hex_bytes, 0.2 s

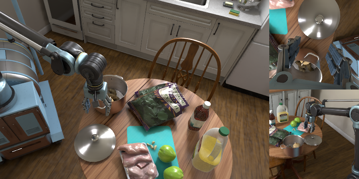R -103 702 501, 0 100 0, -100 0 9, 79. Camera 888, 7 74 67, 100 -9 0

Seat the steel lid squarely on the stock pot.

9FD83B8C380080080056E
